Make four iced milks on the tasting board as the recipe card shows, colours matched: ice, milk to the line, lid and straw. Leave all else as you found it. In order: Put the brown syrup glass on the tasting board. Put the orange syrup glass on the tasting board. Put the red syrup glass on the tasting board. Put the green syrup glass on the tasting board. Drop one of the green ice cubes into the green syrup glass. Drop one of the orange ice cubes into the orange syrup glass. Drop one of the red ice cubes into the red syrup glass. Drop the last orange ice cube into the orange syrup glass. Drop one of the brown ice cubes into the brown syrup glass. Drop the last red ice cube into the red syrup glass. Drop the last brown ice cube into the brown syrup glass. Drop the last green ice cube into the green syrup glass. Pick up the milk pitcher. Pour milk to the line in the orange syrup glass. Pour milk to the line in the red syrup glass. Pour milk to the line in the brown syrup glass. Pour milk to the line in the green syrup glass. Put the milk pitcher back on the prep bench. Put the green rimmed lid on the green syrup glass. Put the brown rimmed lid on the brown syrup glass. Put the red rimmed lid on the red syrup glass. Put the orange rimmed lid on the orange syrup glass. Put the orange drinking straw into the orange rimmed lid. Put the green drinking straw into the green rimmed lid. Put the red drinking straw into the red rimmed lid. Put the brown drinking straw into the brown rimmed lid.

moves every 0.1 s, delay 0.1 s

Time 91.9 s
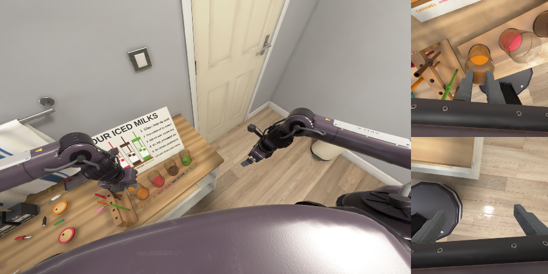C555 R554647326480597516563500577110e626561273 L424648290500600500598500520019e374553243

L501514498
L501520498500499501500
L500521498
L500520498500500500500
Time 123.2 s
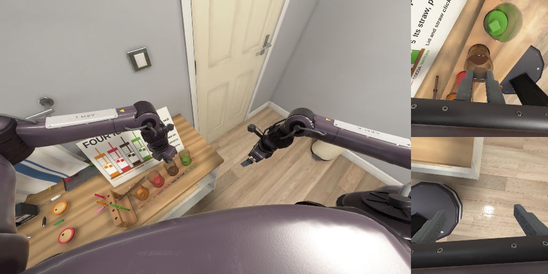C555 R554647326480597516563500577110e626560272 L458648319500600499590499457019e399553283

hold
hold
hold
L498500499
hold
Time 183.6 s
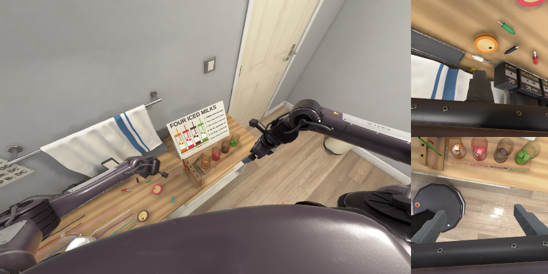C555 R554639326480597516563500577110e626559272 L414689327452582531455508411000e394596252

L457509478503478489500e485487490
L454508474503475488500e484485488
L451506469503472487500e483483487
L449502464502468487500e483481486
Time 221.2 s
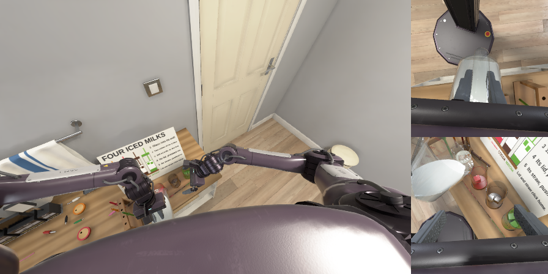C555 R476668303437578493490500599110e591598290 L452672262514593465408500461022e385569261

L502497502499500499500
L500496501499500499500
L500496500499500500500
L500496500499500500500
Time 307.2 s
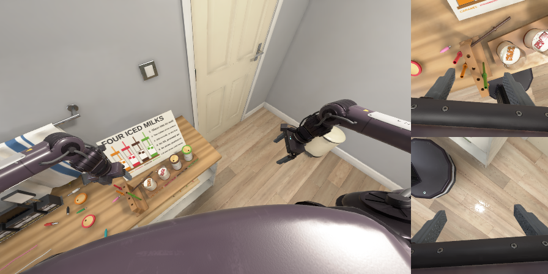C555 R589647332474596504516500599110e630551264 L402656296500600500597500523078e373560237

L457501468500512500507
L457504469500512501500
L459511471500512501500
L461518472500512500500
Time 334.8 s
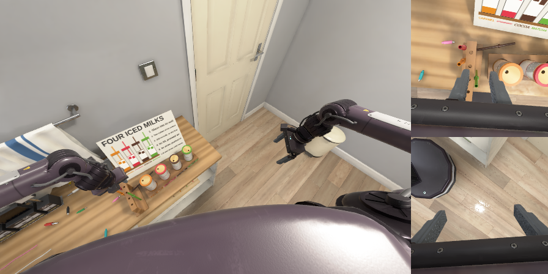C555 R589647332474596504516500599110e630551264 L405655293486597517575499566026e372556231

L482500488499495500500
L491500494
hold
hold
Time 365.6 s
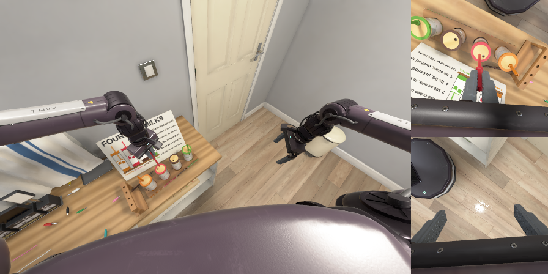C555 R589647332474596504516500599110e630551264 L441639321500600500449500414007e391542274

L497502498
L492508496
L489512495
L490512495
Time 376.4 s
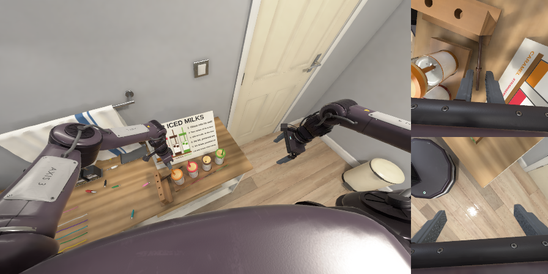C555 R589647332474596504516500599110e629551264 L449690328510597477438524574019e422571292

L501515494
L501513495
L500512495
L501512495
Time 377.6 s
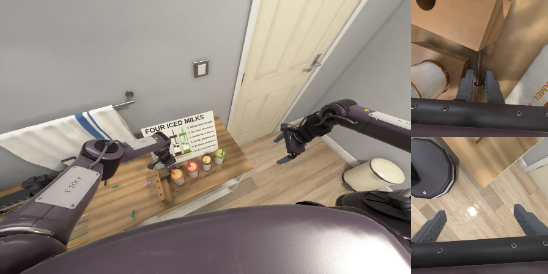C555 R589647332474596504516500599110e629551264 L450705325510597477438524574019e430584289

hold
hold
hold
hold
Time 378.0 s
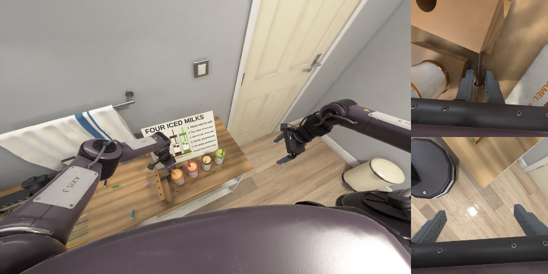C555 R589647332474596504516500599110e629551264 L450705325510597478438524575014e430583289

L500499499500500500496
hold
L499499498500500500497
hold
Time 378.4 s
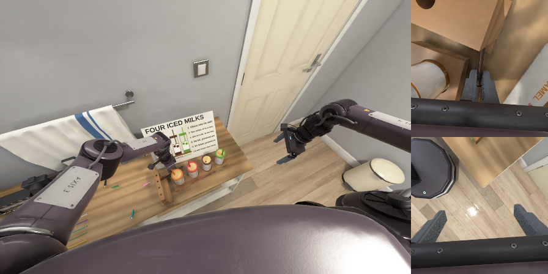C555 R589647332474596504516500599110e629551264 L450705325510597477438524575007e430584289

hold
L500498499
L502494501
L506491503
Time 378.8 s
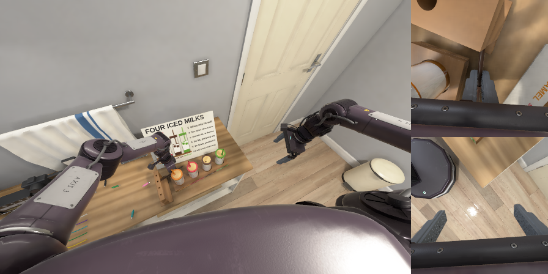C555 R589647332474596504516500599110e629551264 L451705325510597477438524574007e430583289

L510491505
L514492507
L513490509
L510487508
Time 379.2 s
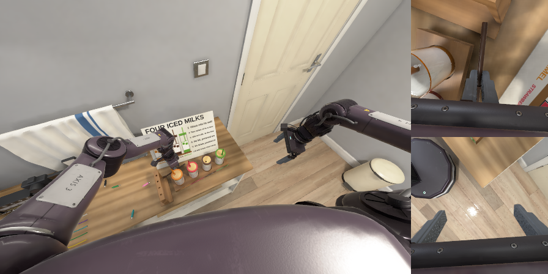C555 R589647332474596504516500599110e629551264 L456701329510597477438524575007e433582290

L503481507
L499477504
L496474504
L497474504
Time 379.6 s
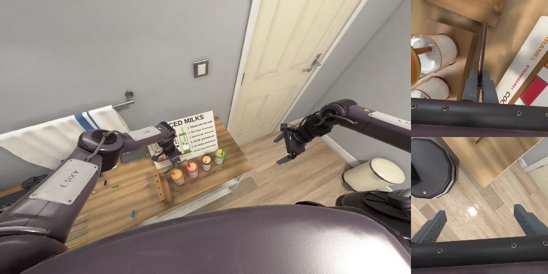C555 R589647332474596504516500599110e629551263 L457693332510597478438524575007e432577292

L497473503e491488502
L498473501
L498475499
L499480498
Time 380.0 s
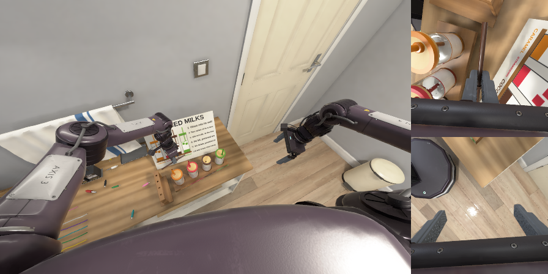C555 R589647332474596504516500599110e629551263 L456682334510597478438524575007e426570293

L499488498
hold
hold
hold
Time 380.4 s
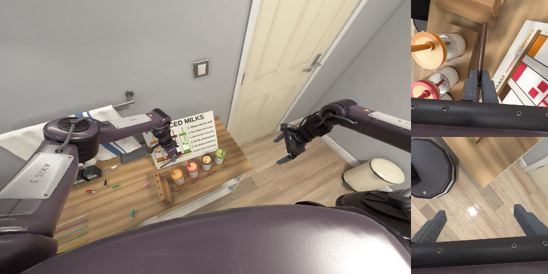C555 R589647332474596504516500599110e629551264 L456677334510597478438524575007e423567293

L499489498
L499478498
L500472499500500499500
R497498499500500500495 L501471499501501498500
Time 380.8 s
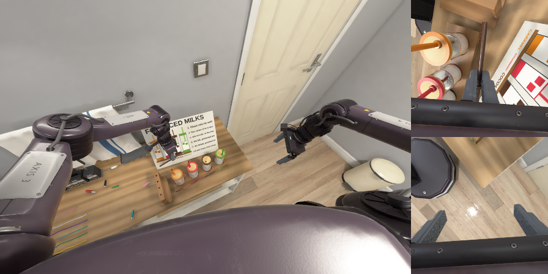C555 R589647332474596504516500599110e629551263 L456672334510597477438524575007e421564293

R489496500500499502500 L506472502503504495500
R478493502501499504484 L511476504505507491500
R465489505501498506500 L518480506508510486500
R456486506501497507490 L522483507510512483500
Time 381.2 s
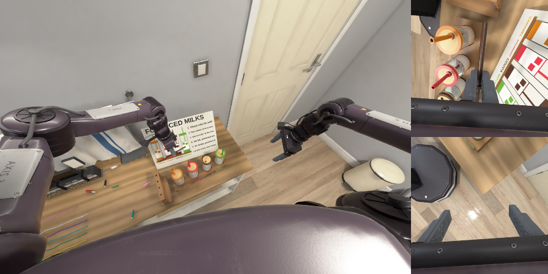C555 R582645333470595504515500599094e629552264 L460660336518597482446525581007e414557291

R451485506501497508500 L523484507510513482500
R451485506501497509489 L523484507510513482500
R451485507501497509500 L524484507511513482500
R452485507501498509490 L525483507511513482500
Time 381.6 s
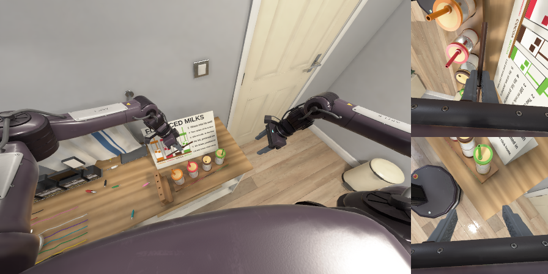C555 R562639336458591504510501599073e627557270 L471653340541591491470522593007e407557288

R451485506500498509500 L524483506510513482500
R451484506501497509489 L522484506510512483500
R451484506501497509500 L519485506509510485500
R451484506501497509490 L516487504507509487500
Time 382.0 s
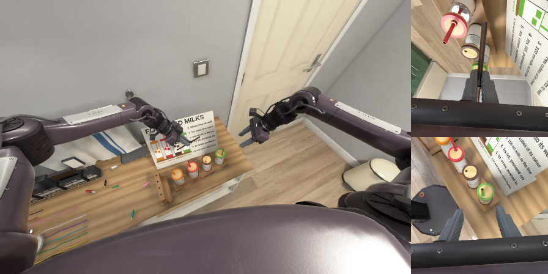C555 R540632339446584502506501600052e623564277 L482646343562578495493512599007e404558285

R451485506501497509500e482515523 L511491502506507490500
R452485507501497509490e481513523 L508494500504504494500
R454485506501497508500 L503496499502501497500
R458486505501498507496
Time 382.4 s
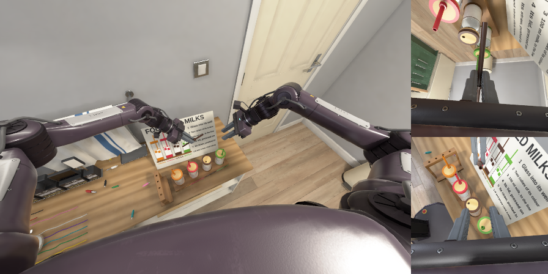C555 R519626343435576500501501600032e616570286 L486643344570571495503505600007e404560285

R467489503501498506500
R478492502501499504500
R490496500500500502500
R497498499500500501500
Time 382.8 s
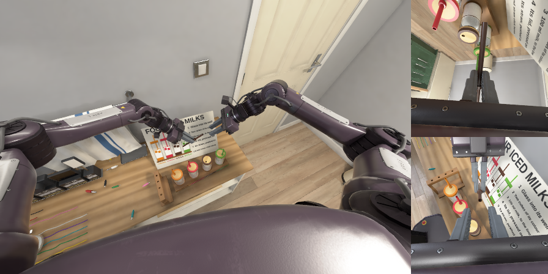C555 R507622344430571499499500600028e610574292 L487643344571570495503504600007e404560284

hold
hold
hold
hold
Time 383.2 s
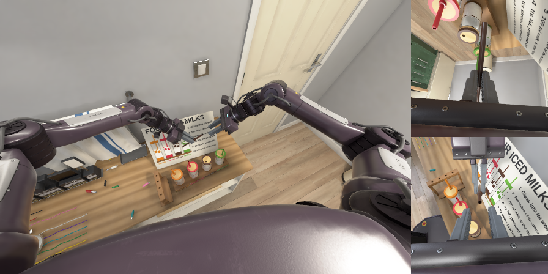C555 R506622344429571499499500600028e609574293 L486643344571570495503504600007e404560284

hold
R499500498
hold
hold
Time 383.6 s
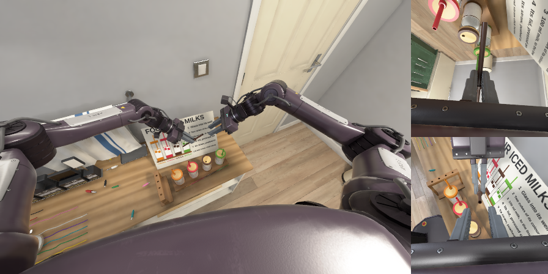C555 R506622344429571499499500600028e609574293 L486643344571570495503504600007e404560284

hold
R493505500
R486511500
R483514500
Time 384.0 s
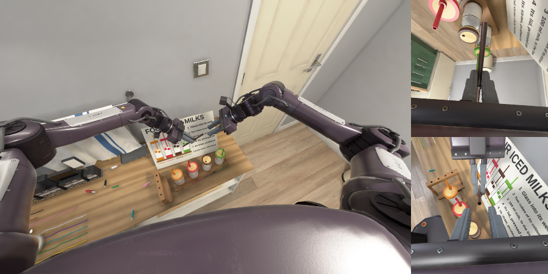C555 R504624345429571499499500600028e608575293 L486643344571570495503504600007e403560285

R484514500
R486513500
R487511499
R488510499
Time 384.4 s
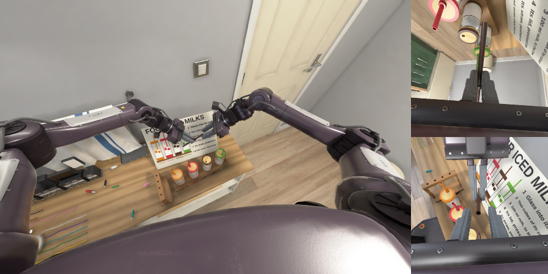C555 R498630345429571499499500600028e603579296 L487643344571570495503504600007e404560284

R489510498
R489510498
R491509498
R494505499
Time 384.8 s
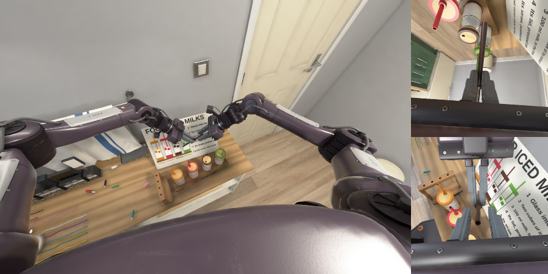C555 R493635345429571499499500600028e600582297 L486643344571570495503504600007e404560284

R498501499
hold
R501499498500500500494
hold
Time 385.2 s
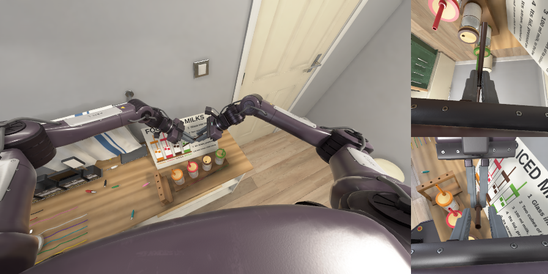C555 R492636345429571499499500600028e599582297 L486643344571570495503504600007e404560284

R500499499
hold
R499499499501500500494
hold
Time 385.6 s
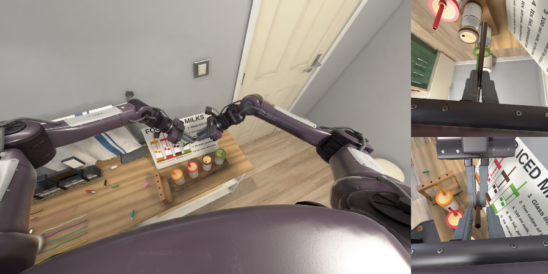C555 R492636345429571499499500600016e599582297 L486643344571570495503504600007e404560284

R500499498500500500494
hold
R500499499500500500497
hold
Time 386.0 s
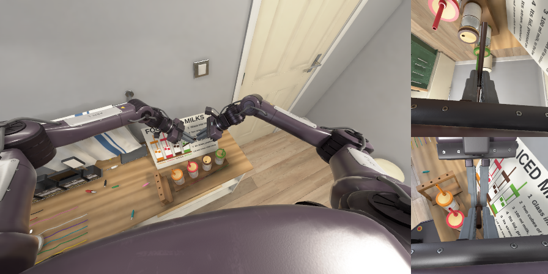C555 R492636345429571499499500600008e599582297 L486643344571570495503504600007e404560284

R500500500500501500497
L500499498500501500500
hold
L500499498
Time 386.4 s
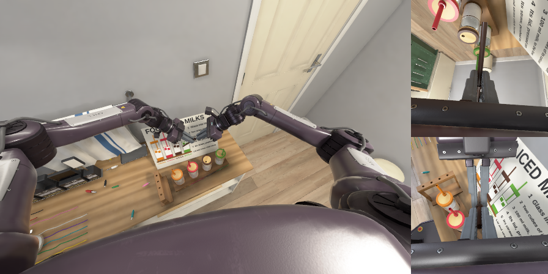C555 R492636345429571499499500600007e599583297 L486643344571570495503504600007e404560285

hold
L500499498500500500523
hold
R500499499
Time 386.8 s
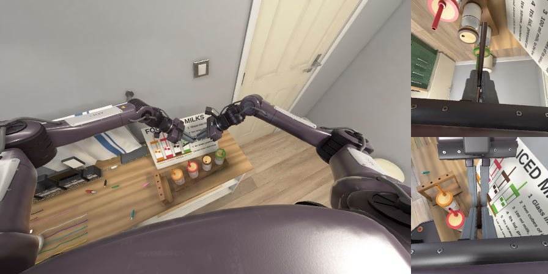C555 R492636345429570499499500600007e599583297 L486643344571570495503504600007e404560285

hold
hold
hold
L498498499
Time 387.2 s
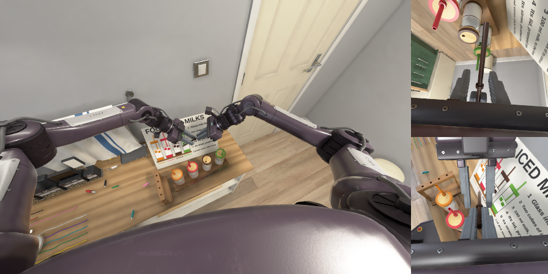C555 R492636345429571500499500600007e599583297 L487643344571570495503504600030e404560285

L492491499
L484484499
L476478500
L471477498500499500504
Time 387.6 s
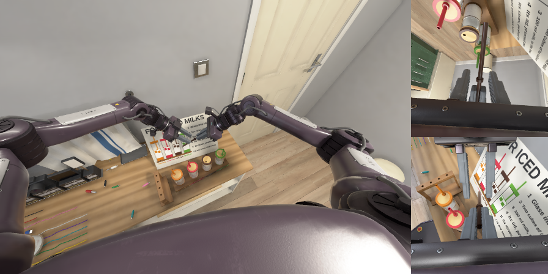C555 R492636345429571500499500600007e599583297 L482638344571570495503504600030e401558283

L467482492500498499500
L462490486500496500508
L459498480500494500500
L458504475500493500508
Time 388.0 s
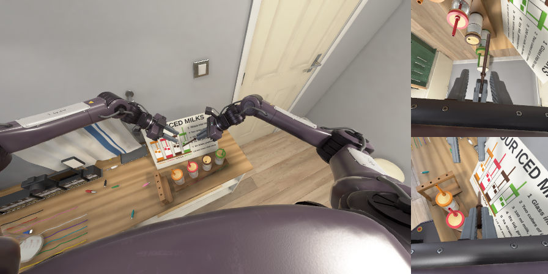C555 R492636345429571500499500600007e599583297 L466632341571570499498504600038e392553275

L457507474500493500500
L457507474500493500505
L458507474499493500500
L458507474499493500504
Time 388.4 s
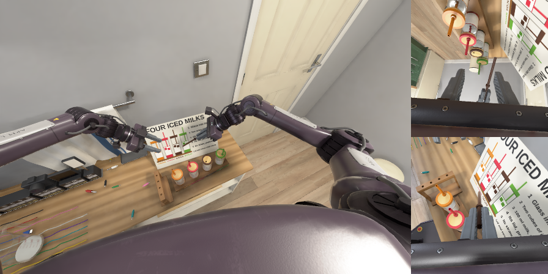C555 R492636345429571500499500600007e599583297 L448635330571570507487504599047e380553258

L458506475500493500500
L458506475500493500505
L458506474500492500500
L458507474500492500504
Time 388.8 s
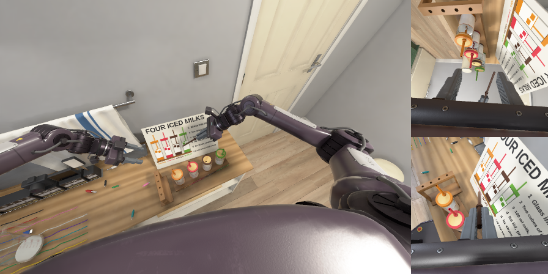C555 R492636345429571500499500600007e599583298 L429638319570570514476504597056e374553241

L458507474500493500500
L458507475499493500505
L458507475499493500500
L459506475500493500503
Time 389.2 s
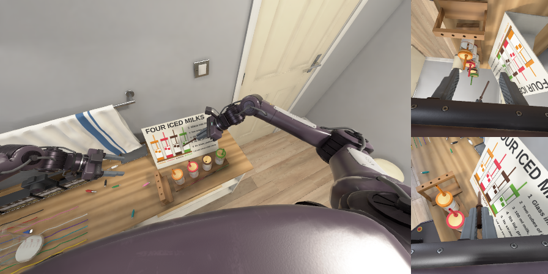C555 R492636345429571500499500600007e599583298 L410641308568570522464505593065e372552227

L461506476500493500500
L463505478500493500500
L472504483500495500500
L482503488500497501500
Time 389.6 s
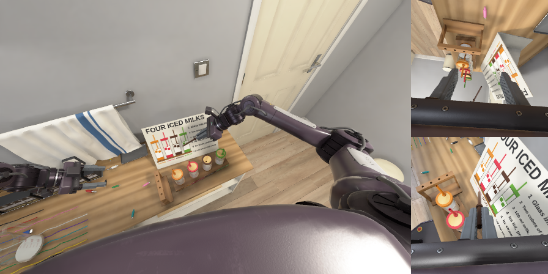C555 R492636345429571500499500600007e599583298 L392644298565570529455505589068e372552217

L492501494500498501500
L498499498500499500505
hold
hold
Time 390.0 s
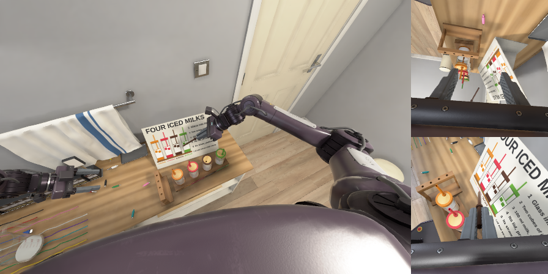C555 R492636345429571500499500600007e599583298 L389645296564570531453505588068e373551214

L501499499500500500497
hold
hold
L502499499
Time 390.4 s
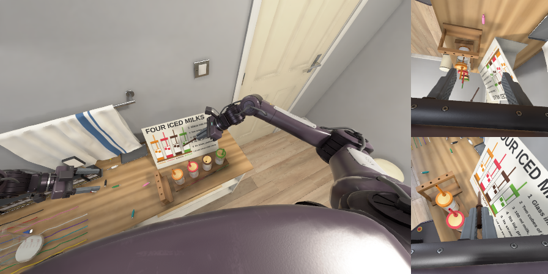C555 R492636345429571500499500600007e599583298 L389645296564570531453505588073e373551215

hold
hold
hold
L502499499
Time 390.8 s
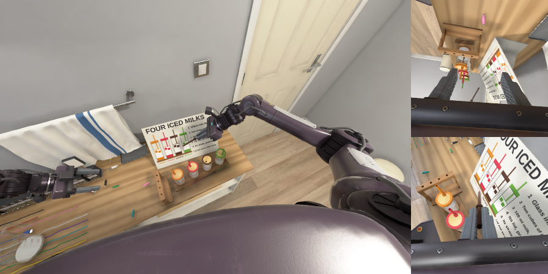C555 R492636345429571500499500600007e599583298 L389645296565570531453505588070e373551215

L503498499
hold
hold
L501499500
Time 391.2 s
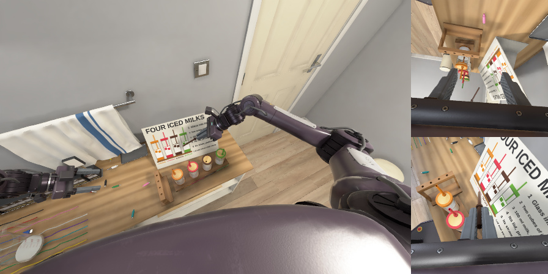C555 R492636345429571500499500600007e599583298 L389645296565570531453505588070e373551214

hold
R503500498500500498500
R505501497500500494500
R508502494501500488500
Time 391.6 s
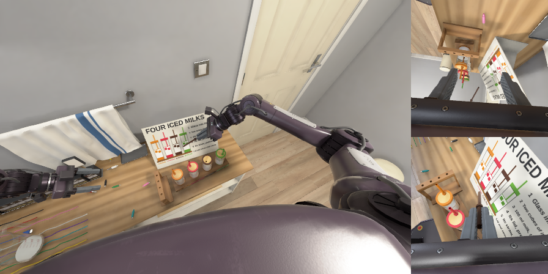C555 R493636345431573499499500600007e599582298 L389645296565570531453505588070e373551214

R511503491500500483500
R513503490500500480500
R514503490500499478500e481484520
R515503489500499478500e478477523
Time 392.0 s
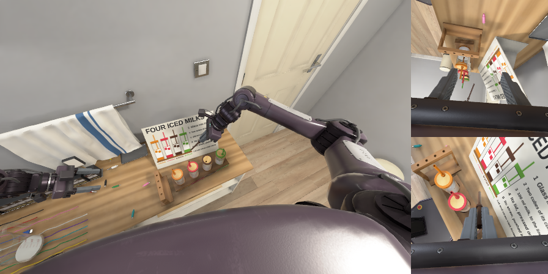C555 R497638342452588500499500600007e595579303 L389645296564570531453505588070e373551214

R516502490500500478500e474473524
R516502490501500478500e471471523
R515501490501500479500e471471520
R512500491500500483500e473472516
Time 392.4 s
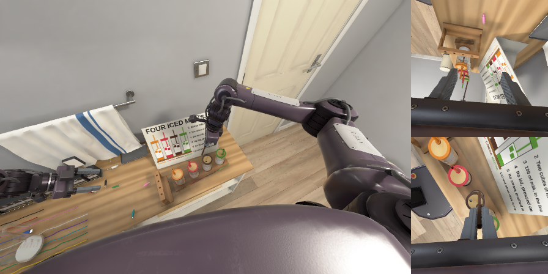C555 R504639338484599501499499600007e586568312 L389645296565570531453505588070e373551214

R509500494500500488500e477475512
R507500496500500493500e485483507
hold
hold
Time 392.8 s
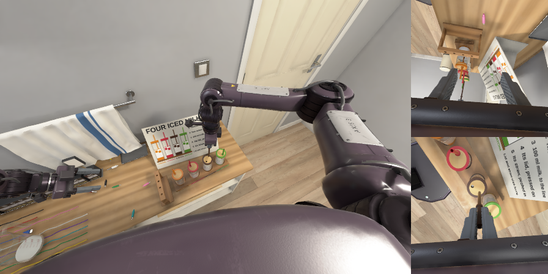C555 R507639336500600501499499600007e578558317 L390645296565570531453505588070e373552214

R501500499500500500500
hold
R499501497
R496505493499500500500e491495503
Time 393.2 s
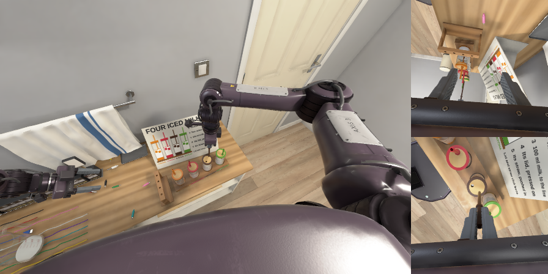C555 R507639336500600501499499600007e577558317 L389645296564570531453505588070e373551214

R494508490e488492504
R493509491e487491504
R495509492e489494503
R497508495500500500500e492495502
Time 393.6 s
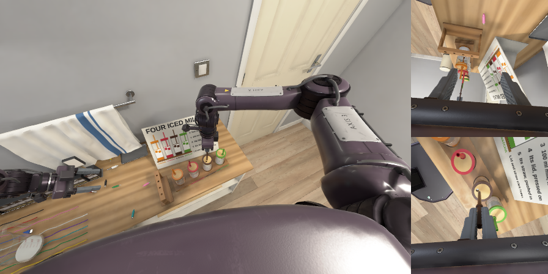C555 R504643332500600500499500600007e574555318 L390645296565570531453505588070e373551214

R500508497e492496502
R501507498e495498501
R501505499e495500501
Re496499501
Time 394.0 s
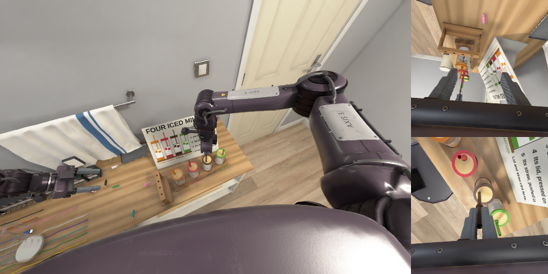C555 R503647331501600500499500600007e571553319 L390645296564570531453505588070e373551214

hold
hold
hold
hold
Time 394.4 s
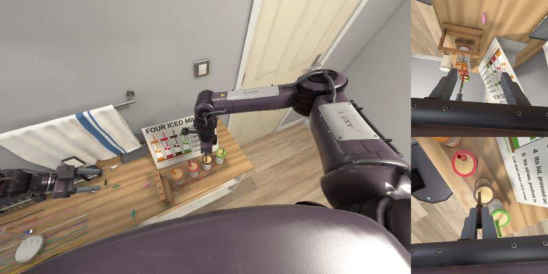C555 R503647331500600500499500600007e571552319 L390645296565570531453505588070e373551214

hold
R503500500
hold
R502499499
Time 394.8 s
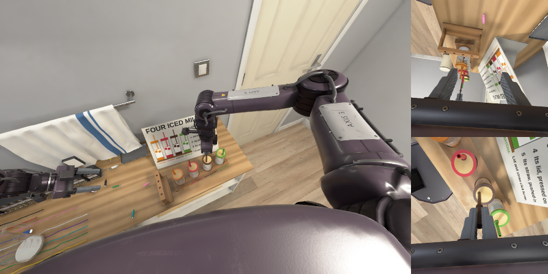C555 R504647332500600500499500600007e571552319 L390645296565570531453505588070e373551214

hold
hold
R501509500498500499500
R500520502497500498500
